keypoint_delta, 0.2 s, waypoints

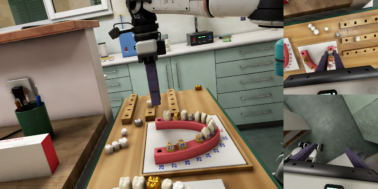R 609 61 1293, 0 100 0, 73 0 69, 128. L 7 204 567, 0 100 0, 9 0 100, 23. Base. Camera 322, -5 31 95, 99 16 0

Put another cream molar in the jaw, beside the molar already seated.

R500500500 L501510500499500488501500512 B500500500
